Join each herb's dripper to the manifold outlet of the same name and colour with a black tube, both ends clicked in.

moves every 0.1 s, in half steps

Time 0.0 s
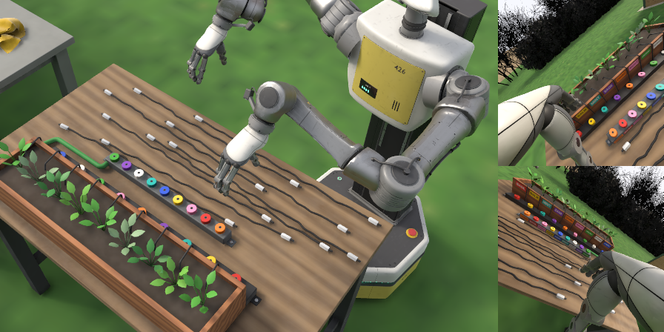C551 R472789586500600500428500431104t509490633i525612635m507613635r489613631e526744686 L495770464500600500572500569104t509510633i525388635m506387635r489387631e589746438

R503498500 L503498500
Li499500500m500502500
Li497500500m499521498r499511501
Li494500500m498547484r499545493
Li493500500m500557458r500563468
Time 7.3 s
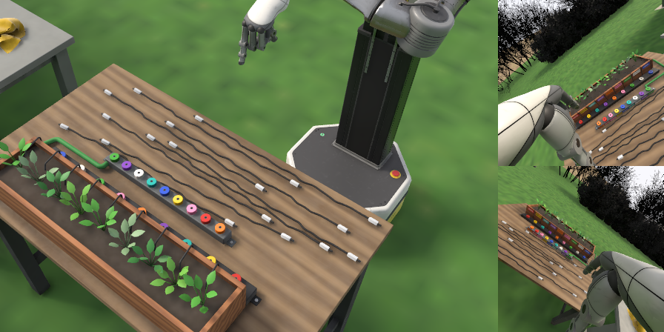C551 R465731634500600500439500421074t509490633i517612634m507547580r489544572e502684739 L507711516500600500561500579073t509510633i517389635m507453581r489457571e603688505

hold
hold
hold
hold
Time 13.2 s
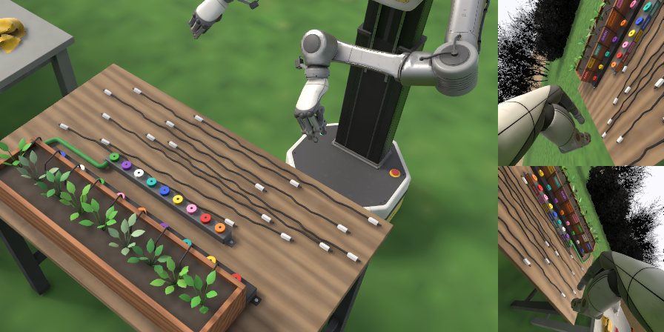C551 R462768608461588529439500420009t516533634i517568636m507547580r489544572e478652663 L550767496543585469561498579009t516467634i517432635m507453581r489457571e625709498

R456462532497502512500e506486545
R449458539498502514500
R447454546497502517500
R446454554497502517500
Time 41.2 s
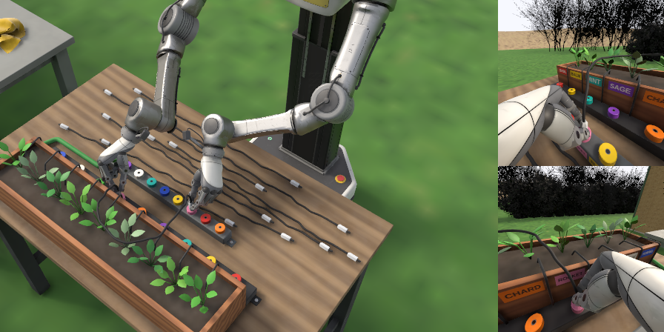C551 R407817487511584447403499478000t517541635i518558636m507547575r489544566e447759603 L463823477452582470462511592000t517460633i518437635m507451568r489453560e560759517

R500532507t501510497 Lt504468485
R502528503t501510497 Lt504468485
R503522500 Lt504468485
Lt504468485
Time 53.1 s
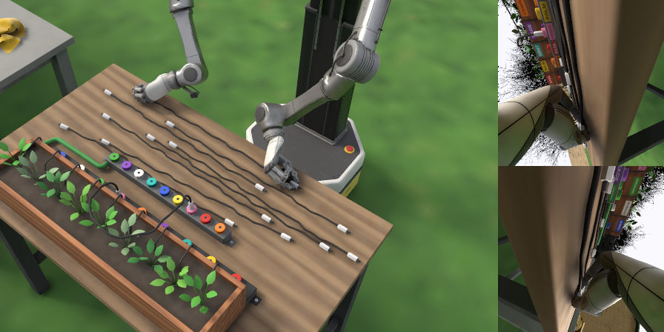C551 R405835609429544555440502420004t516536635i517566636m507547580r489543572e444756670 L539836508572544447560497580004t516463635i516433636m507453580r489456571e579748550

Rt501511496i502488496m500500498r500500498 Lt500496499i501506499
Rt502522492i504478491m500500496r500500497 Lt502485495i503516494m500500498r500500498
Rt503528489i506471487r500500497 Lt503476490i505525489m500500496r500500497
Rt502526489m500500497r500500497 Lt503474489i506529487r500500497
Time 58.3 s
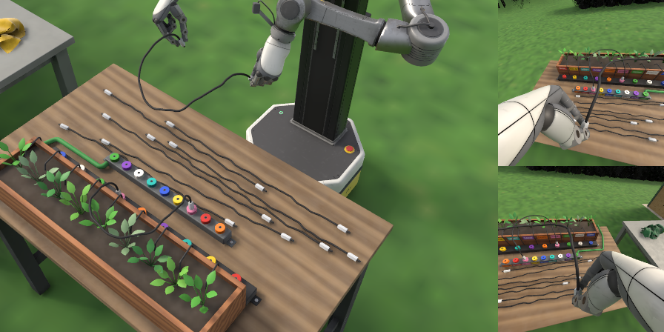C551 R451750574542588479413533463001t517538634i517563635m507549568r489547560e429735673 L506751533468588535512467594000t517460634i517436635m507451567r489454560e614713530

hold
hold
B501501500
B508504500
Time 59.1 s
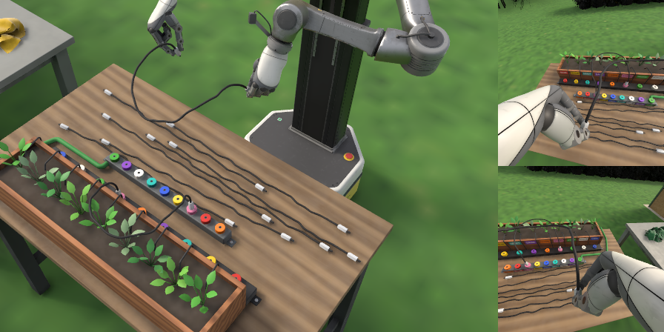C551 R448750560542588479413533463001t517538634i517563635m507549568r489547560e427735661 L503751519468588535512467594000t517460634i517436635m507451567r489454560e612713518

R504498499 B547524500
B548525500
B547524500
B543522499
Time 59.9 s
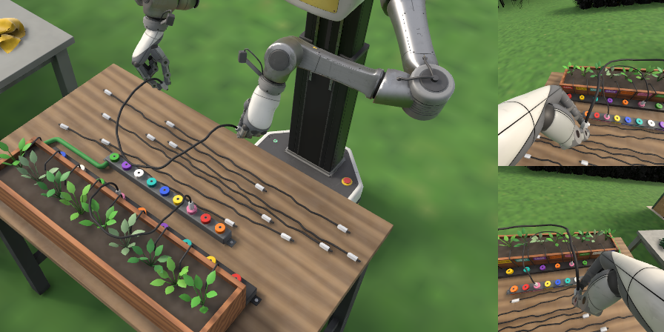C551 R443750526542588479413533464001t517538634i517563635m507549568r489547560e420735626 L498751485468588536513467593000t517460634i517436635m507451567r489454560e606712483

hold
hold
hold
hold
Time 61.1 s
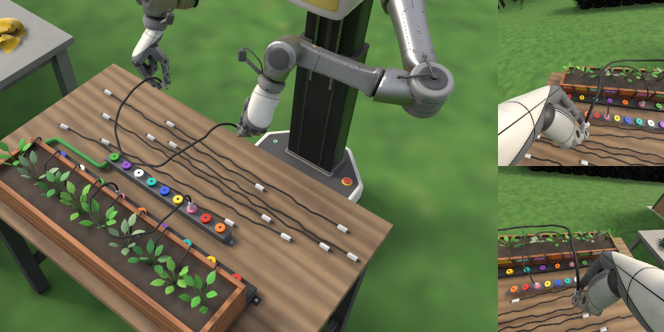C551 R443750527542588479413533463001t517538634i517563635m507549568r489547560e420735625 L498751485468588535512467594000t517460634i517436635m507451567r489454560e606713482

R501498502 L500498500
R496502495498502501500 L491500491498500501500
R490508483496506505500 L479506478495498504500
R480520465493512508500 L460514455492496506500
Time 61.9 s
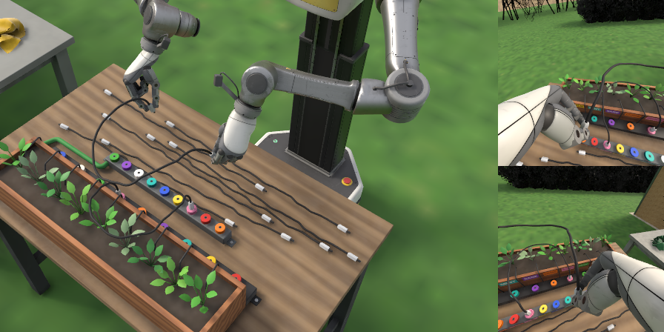C551 R435761513528589465405520475001t517539634i517563635m507549568r489547560e425740620 L480759466461589524508478597000t517460634i517436635m507451567r489454560e594718483

R488570469486524515500t504526489i505473488 L441558439484492512500t504472487i505530485
R495580476485524516500t505529487i506470485 L450576448484492512500t505469485i507533483
R499586481485522516500t505532485i507467483e539550496 L455588456481490511500t505469485
R499586486486522515500t505532485e539546496 L460596462481490511500t505470486
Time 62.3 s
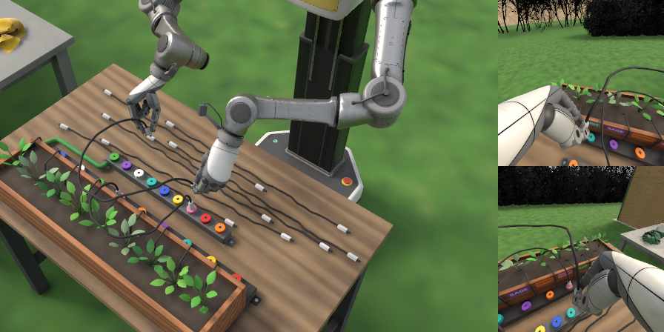C551 R432777507512588453401508490000t517539634i517563635m507549568r489547560e432750618 L469775454454588512504489599000t517459634i517436635m507451567r489454560e584728487

R499586486486522515500t505531485e542546494 L464600467484490512500t505470486
R501586487486522515500t505531485e547546490 L470600472484492512500t505470486
R499584488486520515500t505531485e548542487 L476596478484492512500t505470486
R497582490488518514500t505531486e547538486 L484586485485492511500t505470486
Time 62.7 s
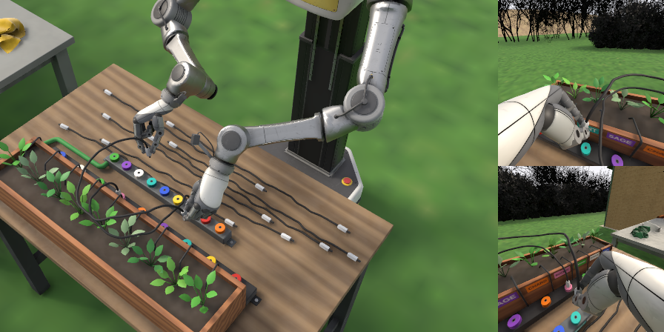C551 R431795503496584445400498504000t517540634i517563635m507549568r489547560e441759617 L463795448447585500499499600000t517459634i517436635m507451567r489454560e576740495

R496574491489516513500t505531486e543532484 L489576491487492509500t505470486
R498556494491514509500t505531486e535522484 L494558495489494505500t505470486
R499538498494510505500t505531485 L499538498494496505500t505470486
R500516500t504528487i506470485 L500516500495498504500t504473488i506530486
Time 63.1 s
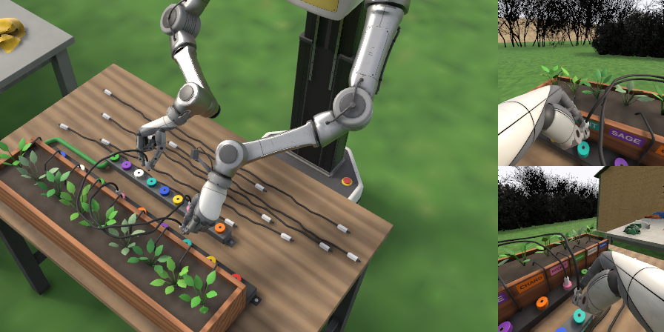C551 R430806502487580442401493513000t517540634i517563635m507549568r489547560e448764615 L461806446444583494496505600000t517459634i517436635m507451567r489454560e571748502

Rt503520492i504477490m500500499r500500499 Lt503481493i504522491r500499499
Rt503513496i503484494 Lt503488496i503516494m500500499
hold
hold
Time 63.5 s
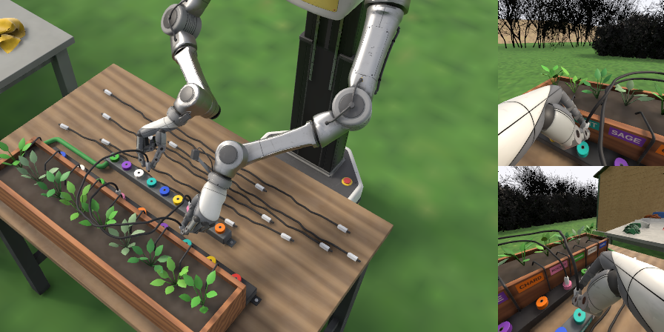C551 R430806502487580442401493513002t516538634i518563635m507549567r489547559e448764615 L461807446444583493496506600001t517460634i517436635m507451567r489453560e571749503

Rt503515495 Lm500500501
L503496500
hold
hold
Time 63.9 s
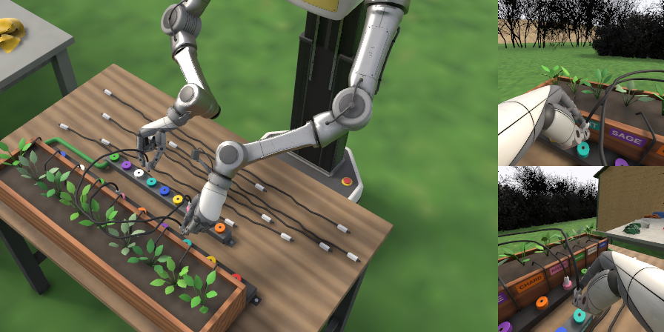C551 R430806502487580442401493513001t517538634i518563635m507549567r489547559e448764615 L461807446444583493495506600001t517460634i517436635m507451567r489453560e571749503

L501496502
hold
hold
hold
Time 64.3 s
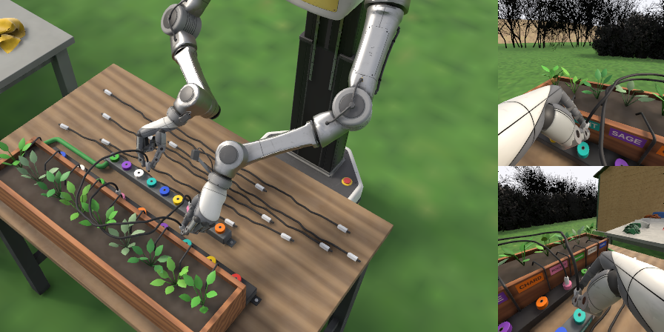C551 R430806502487580442401493513001t517538634i518563635m507549567r489547559e448764615 L461806446444583493495506600001t517460634i517436635m507451567r489453560e571749503

hold
hold
hold
hold
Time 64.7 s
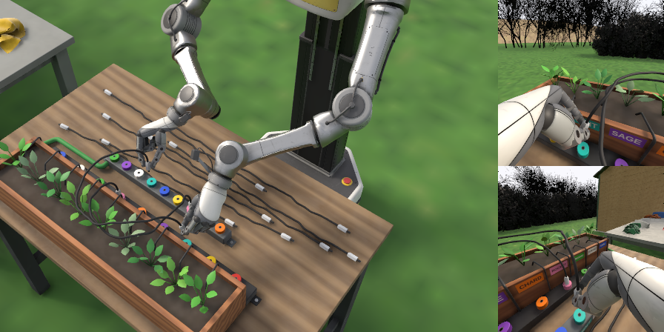C551 R430806502487580442401493513001t517538634i518563635m507549567r489547559e448764615 L461806446444583493495506600001t517460634i517436635m507451567r489453560e571749503

hold
hold
hold
hold
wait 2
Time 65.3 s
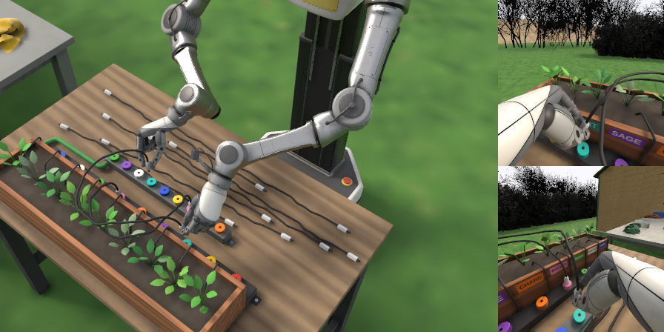C551 R430806502487580442401493513001t517538634i518563635m507549567r489547559e448764615 L461806446444583493495506600001t517460634i517436635m507451568r489453560e571749503

hold
hold
Rt504515495i502485494m500500501r500500501
Rt504515495
Rt504515495
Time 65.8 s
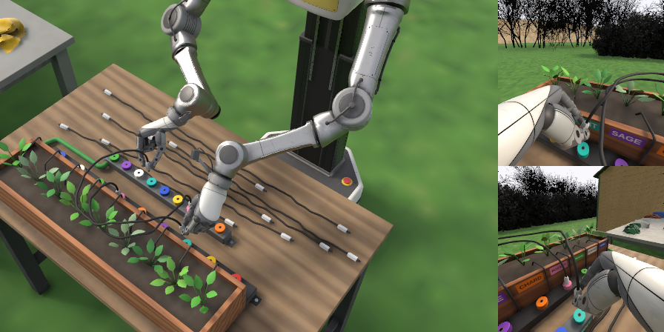C551 R430806502487580442401493513001t517538634i517563635m507549567r489547560e448764615 L461806446444583493495506600001t517460634i517436635m507451568r489453560e571749503

Rt504515495
Rt504515495
Rt504515495
Rt504515495 Lt504486495i502515494r500501501
Rt504515495
Rt504515495
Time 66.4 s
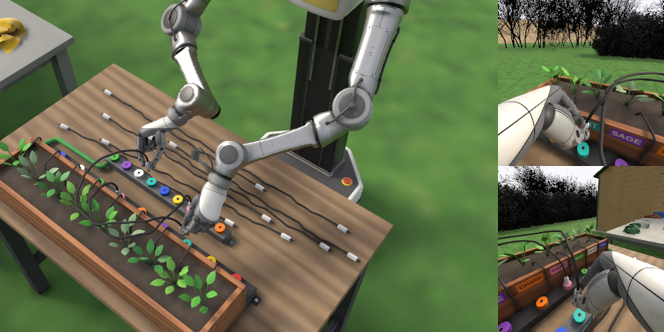C551 R430806502487580442401493513001t517538634i517563635m507549568r489547560e448764615 L461806446444583493495506600000t517460634i517436635m507451568r489454560e571749503

Rt504515495
Rt504515495
Rt504515495
Rt504515495
Rt504515495
Rt504515495
Rt504515495
Rt504515495
Rt504515495
Rt504515495
Rt504515495
Rt504515495
Rt504515495
Rt504515495
Rt504515495
Rt504515495
Rt504515495
Rt504515495
Rt504515495
Rt504515495
Rt504515495
Rt504515495
Rt504515495
Rt504515495
Rt504515495
Rt504515495
Rt504515495
Rt504515495
Rt504515495
Rt504515495
Rt504515495
Rt504515495
Rt504515495
Rt504515495
Rt504515495 L502500503501500504500
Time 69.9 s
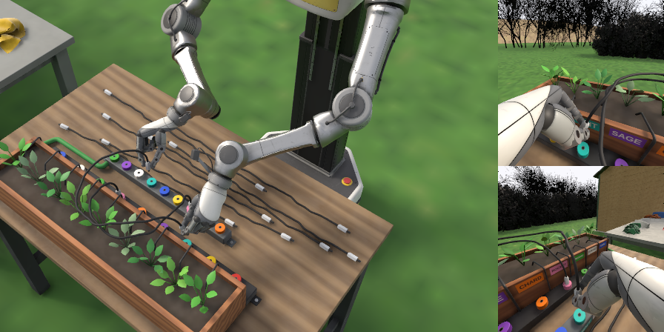C551 R430806502487580442401493513001t517538634i517563635m507549568r489547560e448764615 L461806446444583493495506600000t517460634i517436635m507451568r489454560e571749503

Rt504515495 L504502502501500512500
Rt504515495 L506506501503500520500
Rt504515495 L507508502504500529500
Rt504515495 L508510504505500534500t503484495i503518494
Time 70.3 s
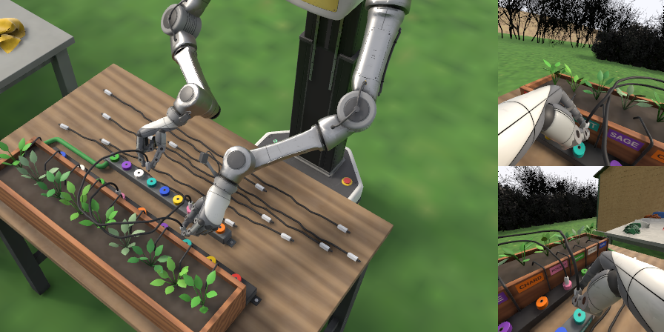C551 R430806502487580442401493513001t517538634i517563635m507549568r489547560e448764615 L461808446432573495495502600000t517460634i517436635m507451568r489454560e575753505

Rt504515495 L507512502505502534500t504481493i504522492
Rt504515495 L507510502504502529500t504478491i505525489
Rt504515495 L505508504502500523500t504474489i505528487
Rt504515495 L505504504501500514500t505471487i506531485
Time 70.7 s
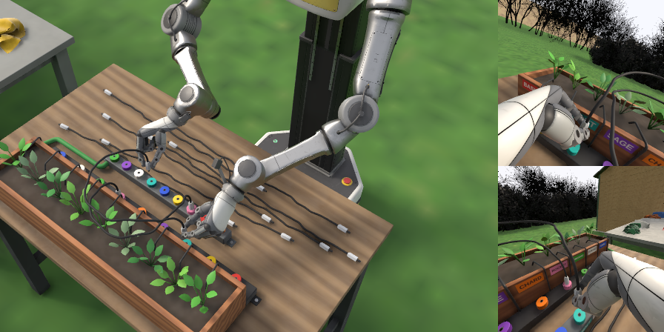C551 R430806502487580442401493513001t517538634i517563635m507549568r489547560e448764615 L462810446419559497495498600000t517460634i517436635m507451568r489454560e578761511

Rt504515495 Lt505474489i506528487
Rt504515495 L501496502t504479492i504524490r500499499
Rt504515495 Lt503487495i503516494m500500499
Rt504515495
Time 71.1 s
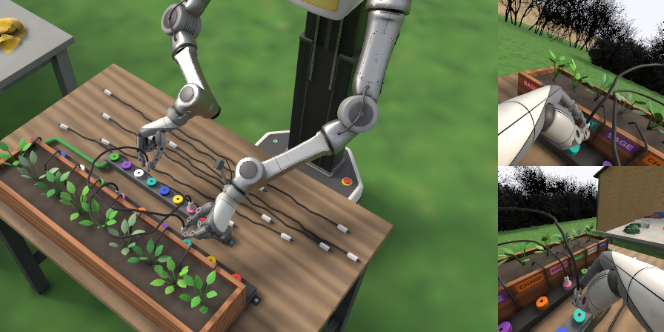C551 R430806502487580442401493513001t517538634i517563635m507549568r489547560e448764615 L462810446419558497496498600000t517460634i519436636m507451567r489453560e578762512

Rt504515495
Rt504515495 Lt503486495i501515494m500500501
Rt504515495
Rt504515495
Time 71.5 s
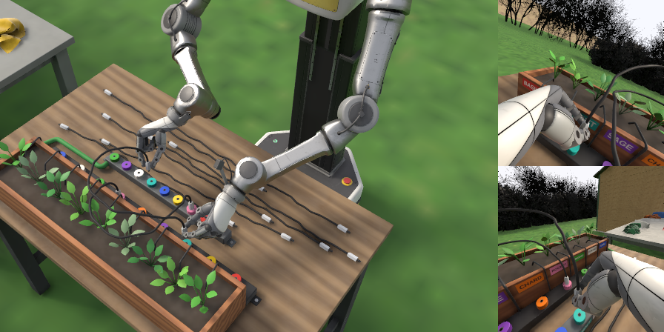C551 R430806502487580442401493513001t517538634i517563635m507549568r489547560e448764615 L462810446419558497496499600001t517461634i517436635m507451568r489453560e578762512

Rt504515495 L500496503
Rt504515495
Rt504515495
Rt504515495
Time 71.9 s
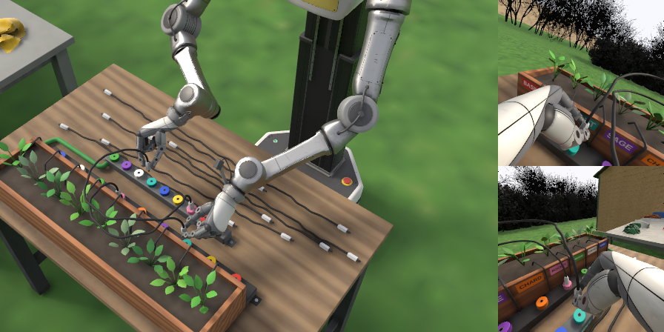C551 R430806502487580442401493513001t517538634i517563635m507549568r489547560e448764615 L462810446419558497496498600001t517461634i517436635m507451568r489453560e578762512

Rt504515495
Rt504515495
Rt504515495
Rt504515495
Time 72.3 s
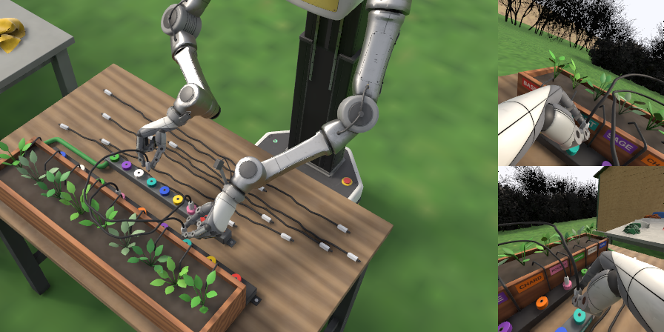C551 R430806502487580442401493513001t517538634i517563635m507549568r489547560e448764615 L462810446419558497496498600001t517461634i517436635m507451568r489453560e578762512

Rt504515495
Rt504515495
Rt504515495
Rt504515495
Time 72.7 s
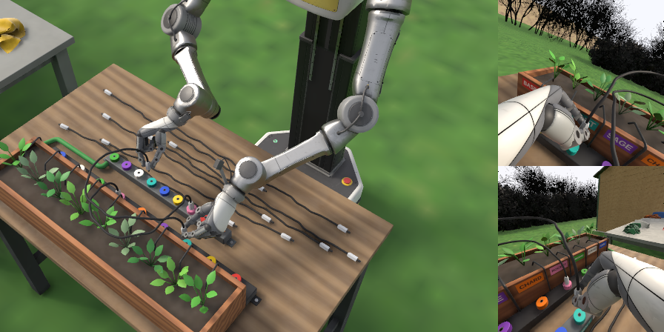C551 R430806502487580442401493513001t517538634i517563635m507549568r489547560e448764615 L462810446419558497496498600001t517461634i517436635m507451568r489453560e578762512

Rt504515495
Rt504515495
Rt504515495
Rt504515495
Rt504515495
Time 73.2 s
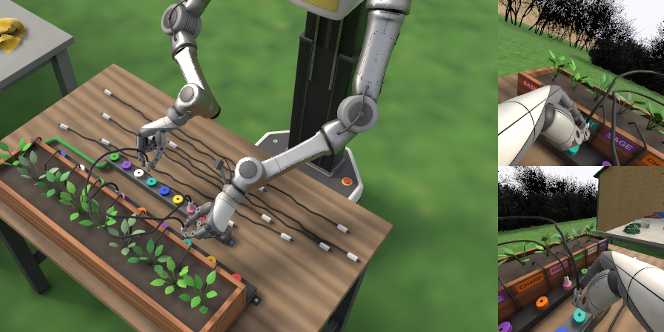C551 R430806502487580442401493513001t517538634i517563635m507549568r489547560e448764615 L462810446419558497496498600001t517461634i517436635m507451568r489453560e578762512

Rt504515495
Rt504515495
Rt504515495
Rt504515495
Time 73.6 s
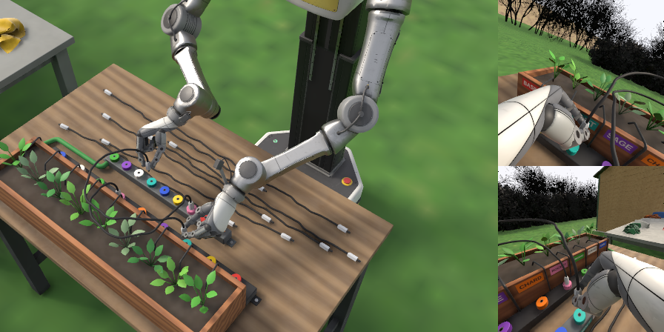C551 R430806502487580442401493513001t517538634i517563635m507549568r489547560e448764615 L462810446419558497496498600001t517461634i517436635m507451568r489453560e578762512

Rt504515495
Rt504515495
Rt504515495
Rt504515495
Rt504515495
Rt504515495
Rt504515495
Rt504515495
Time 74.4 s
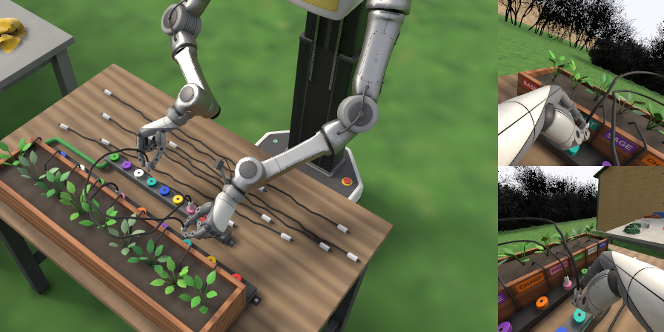C551 R430806502487580442401493513001t517538634i517563635m507549568r489547560e448764615 L462810446419558497496498600001t517461634i517436635m507451568r489453560e578762512

R501514502503500498500t504515495 L503504500500500503500
R500536500508500494500t504515495i502485495 L503518500498500504500e474524536
R500546500508500494500t504515495 L503530500498500504500e464530549
R500540500505500496500t505517494i503483494 L502534503t504485495i503517494r500501501e458526551
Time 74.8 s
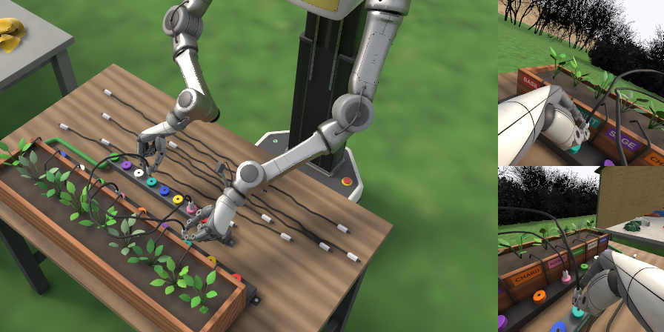C551 R430812501489583445401496513001t517538634i517563635m507549568r489547560e450765613 L462813446418556497496499600001t517461634i517436635m507451568r489453560e575766518

R500528503t504515495i502485494 L502528503t504486496i503515495
R501520504t504515495 L502520503t504486496
R502514503t504515495 L504512502t503487496
R504512502t504515495 L502508503t504487496i502516494
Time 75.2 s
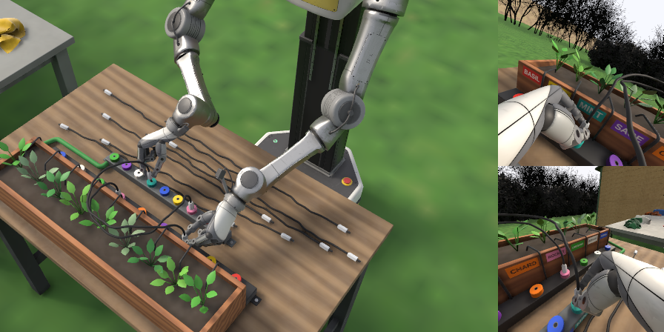C551 R430818502490583446401496513001t517539634i517563635m507549568r489547560e452766613 L462819446417556497496499600000t517460634i518435635m507451568r489454560e570768524

R503510500 L503508500500498500500
R501512502 L501510502
R500512503 L504512502t504485495i503518494
Rt504518493i503481493 L502506503t504481493i503520492
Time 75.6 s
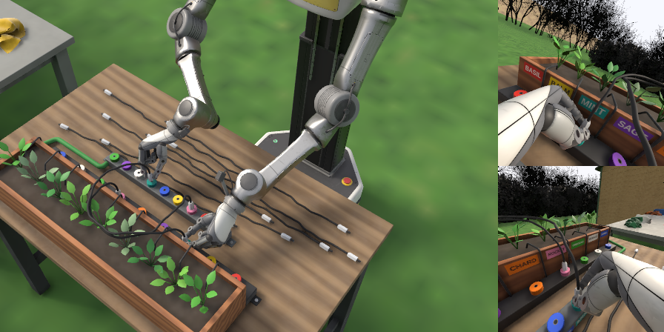C551 R430820501490583445401496513001t517539634i517563635m507549568r489547560e453766612 L462821446417556497495499600001t517461634i518436635m507451568r489454560e565768527

Rt505521492i504478491 Lt505477491i504523490
Rt505524490i505475489 Lt505474489i504526488
Rt505528488i506471486 Lt506470486i501530484
Rt505530487i506469485 Lt507468485i496532482
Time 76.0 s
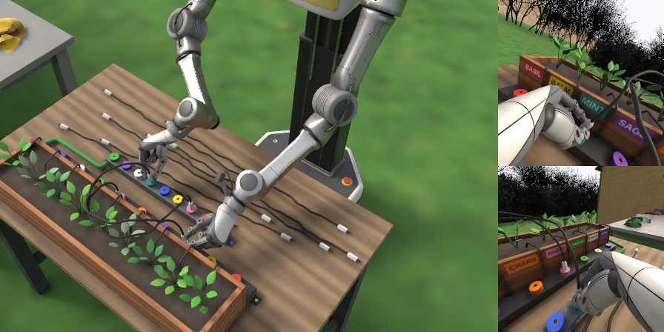C551 R430820501490583445401496513000t517540633i517564635m507549568r489547560e453766612 L462822446417556497495499600000t517460634i520437635m507451568r489454560e565768527

Rt506531486i507467484 Li503531484
Rt506531486 Li506530485
Lt508467484
hold
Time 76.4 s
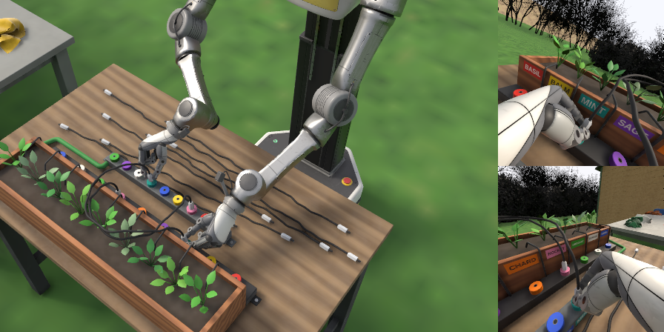C551 R430820501490583445401496513000t517540634i517563635m507549568r489547560e453766612 L462822446417556497495499600000t517461634i517437635m507451568r489454560e564768527

hold
hold
R501510502502500506500
R501514502501500512500
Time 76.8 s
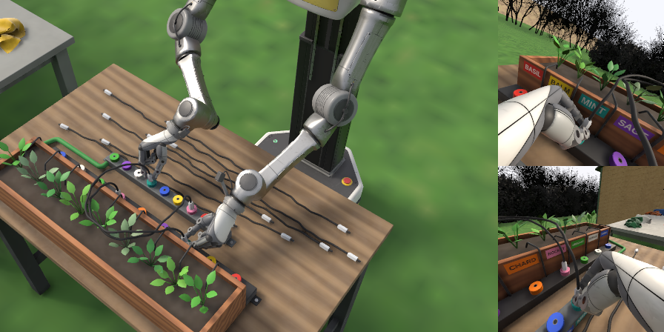C551 R430820501489583446401495513000t517540634i517563635m507549568r489547560e453766612 L462822446417556497495499600000t517460634i517437635m507451568r489454560e564768527

R502520503501500512500
R499526506503500510500
R496530505504500509500
R496530505503502508500t504531485e508500487
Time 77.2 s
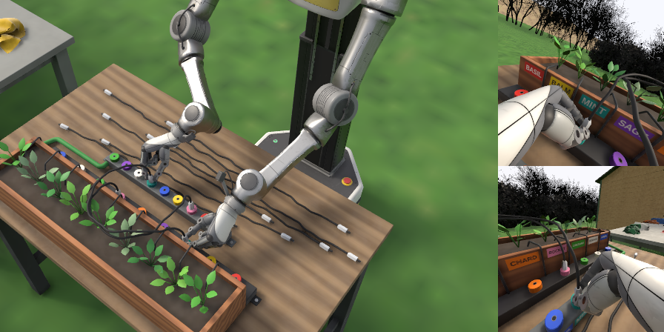C551 R430822501482582446402487512000t517540634i517563635m507549568r489547560e455767611 L462822446417556496495499600000t517460634i517437635m507451568r489454560e564768527

R495528504t504531485e506500491
R494528505t504531485
R494516505502500493500t504531486
R492506503501500487500t504530486
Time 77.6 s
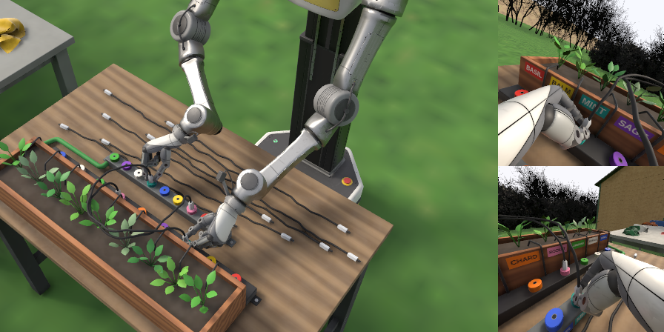C551 R430823501482582446402486512000t517541633i517564635m507549568r489547560e455767611 L462822446417556496495499600000t517460634i517437635m507451568r489454560e565769527

R494506502499502488500t504531486
R497506502501502494500t504531486
Rt504532485
Rt504532485
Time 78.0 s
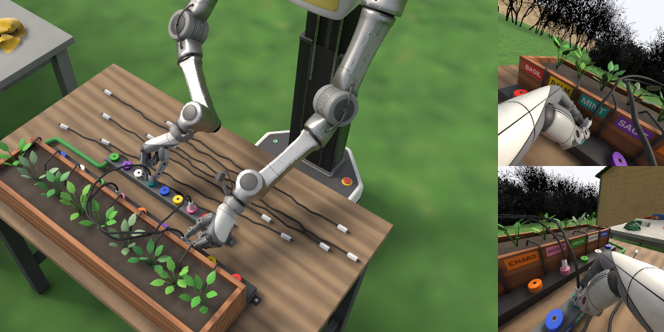C551 R430822501486583446401491513000t517540633i517563635m507549568r489547560e454767611 L462822446417556497495499600000t517460634i517437635m507451568r489454560e565769527

Rt504532485
Rt504532485 Le488500511
Rt504532485 Le481504521
Rt504532485 Le477504526
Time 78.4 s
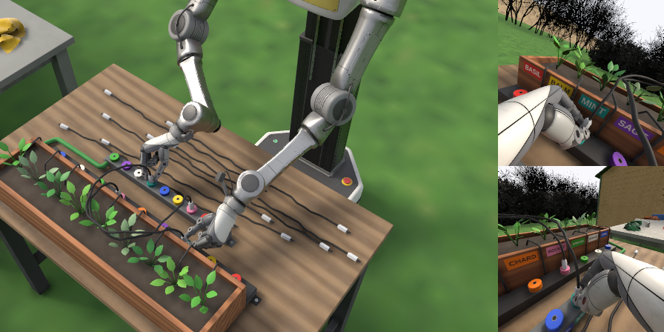C551 R430822501486583446401491513000t517540633i517563635m507549568r489547560e454767611 L462822446417556497495499600000t517460634i517437635m507451568r489454560e563769529

Rt504532485 Le476504525
Rt504532485 Le476500522
Rt504532485 Lt507475489i505524489m500500499r500499499e476500522
Rt504532485 L504498499t507475489e473498520
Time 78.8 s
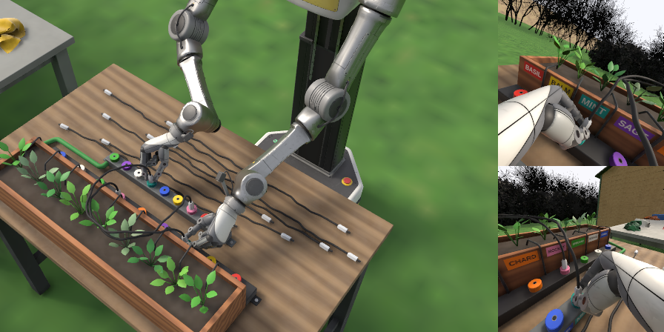C551 R430822501486583446401491513000t517540633i517563635m507549568r489547560e454767611 L462822446417556497495499600000t517460634i517437635m507451567r489453560e560770534

Rt504532485 L504504499494498499500t507478491i504521491e464492521
Rt504532485i506468484 L504512502t506481493i503518493e457486519
Rt504532485 L502518506494500499500t506483494i503516494e459484515
Rt504532485 L502514503t506479492i503519492e467486509
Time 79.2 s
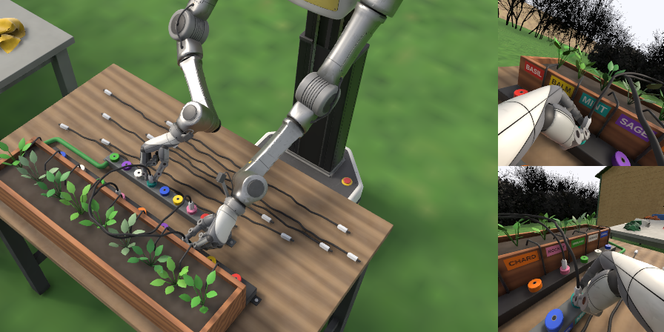C551 R430822502486583446401491513000t517540633i518563635m507549568r489547560e454767611 L462824446417555494495503600000t517461634i517436635m507451567r489453560e553768537

Rt504532485 L502512503t507476490i504523490m500500501e481490504
Rt504532485 L504506502t507473488i505526488e491494501
Rt504532485 Lt507470486i506529486r500501501e496496501
Rt504532485 Lt507469485i506531485
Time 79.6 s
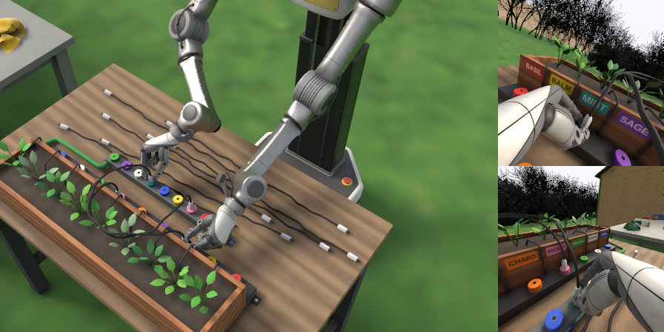C551 R430822502486583446401491513000t517540633i518563635m507549568r489547560e454767611 L462824446417555494495503600000t517460633i517436635m507451568r489453560e551767538

Rt504532485 Lt507469485
Rt504532485 Lt507469486
Rt504532485 Lt507469485i506532484
Rt504532485
Rt504532485
Rt505532485
Rt505532485
Rt505532485
Rt505532485
Rt505532485
Rt505532485
Rt505532485
Rt505532485
Rt505532485
Rt505532485
Rt505532485
Lt507470486
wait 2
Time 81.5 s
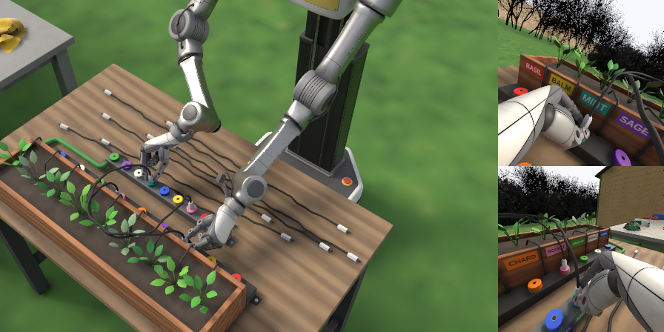C551 R430822502486583446401491513000t517540633i518563635m507549568r489547560e454767611 L462824446417555494495503600000t517459633i517436635m507451568r489454560e551767538

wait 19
Rt507532484i505469484
hold
hold
Lt507470486
Lt507470486
Lt507470486
Lt507470486
Lt507470486
Lt507470486
Lt507470486
Lt507470486
Lt507470486
Lt507470486
Lt507470486
Lt507470486
Rt508532485 Lt507470486
Rt508532485i505469485 Lt507470486
Rt508532485 Lt507470486
Rt508532485 Lt507470486
Rt508532484 Lt508470486
Rt508532484 Lt508470486
Rt508532484 Lt508470486
Rt508532484 Lt508470486
Rt508532484 Lt508470486
Rt508532485 Lt508470486
Rt509532485 Lt508470486
Rt509532484 Lt508470486
Rt509532484 Lt508470486
Rt509532484 Lt508470486
Rt509532484 Lt508470486
Rt509532484 Lt508470486
Rt509532484 Lt508470486
Rt509532484 Lt508470486
Rt509532484 Lt508470486
Rt509533484 Lt508470486
Rt509533484 Lt508470486
Rt509533484 Lt508470486
Rt509532484 Lt508470486
Rt509532484 Lt508470486
Rt509533484 Lt508470486
Rt509533484 Lt508470486
Rt509533484 Lt508470486
Rt509533484 Lt508470486
Rt509533484 Lt508470486
Rt509533484 Lt508470486
Rt510533484 Lt508470486
Rt510533484 Lt508470486
Rt510533484 Lt508470486
Rt510533484 Lt508470486
Rt510533484 Lt508470486
Rt510533484 Lt508470486
Rt510533484 Lt508470486
Rt510533484 Lt508470486
Rt510533484 Lt508470486
Rt510533484 Lt508470486
Rt510533484 Lt508470486
Rt510533484 Lt508470486
Rt510533484 Lt508470486
Rt510533484 Lt508470486
Rt510533484 Lt508470486
Rt510533484 Lt508470486
Rt510533484 Lt508470486
Rt510533484 Lt508470486
Rt510533484 Lt508470486
Rt510533484 Lt508470486
Rt511533484i506470485 Lt508470486
Rt511533484 Lt508470486
Rt511533484 Lt508470486
Rt510533484i506470486 Lt508470486
Rt510533484 Lt508470486
Rt510533484 Lt508470486
Rt510533484 Lt508470486
Rt510533484 Lt508470486
Rt510533484 Lt508470486
Rt510533484 Lt508470486
Rt510533484 Lt508470486
Rt510533484 Lt508470486
Rt510533484 Lt508470486
Rt510533484 Lt508470486
Rt510533484 Lt508470486
Rt510533484 Lt508470486
Rt510533484 Lt508470486
Rt510533484 Lt508470486
Rt510533484 Lt508470486
Rt510533484 Lt508471486
